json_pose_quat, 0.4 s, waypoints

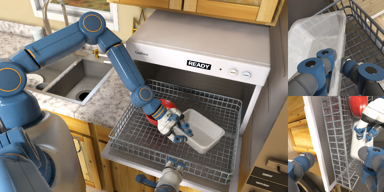R 420 -260 147, 48 67 -57, 56 27 79, 60, tips 0 -42 116, 15 40 117, -15 41 117. L 569 -113 121, 55 -60 -58, -83 -44 -33, 0, tips 0 13 115, 15 -8 119, -15 -7 119. Camera 179 -609 822, 31 70 -64, 91 -40 0
{"right": {"position": [0.420, -0.260, 0.147], "rotation": [0.073, 0.392, 0.794, 0.459], "gripper": 0.060, "thumb": [0.000, -0.042, 0.116], "index": [0.015, 0.040, 0.117], "middle": [-0.015, 0.041, 0.117]}, "left": {"position": [0.569, -0.113, 0.121], "rotation": [0.092, 0.721, -0.521, 0.447], "gripper": 0.000, "thumb": [0.000, 0.013, 0.115], "index": [0.015, -0.008, 0.119], "middle": [-0.015, -0.007, 0.119]}}

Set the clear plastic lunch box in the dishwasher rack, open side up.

{"right": {"position": [0.419, -0.260, 0.147], "thumb": [0.000, -0.041, 0.116], "index": [0.015, 0.041, 0.117]}, "left": {"position": [0.570, -0.114, 0.087], "rotation": [0.098, 0.725, -0.519, 0.443], "thumb": [0.000, 0.000, 0.107], "index": [0.016, 0.006, 0.112], "middle": [-0.015, 0.004, 0.113]}}
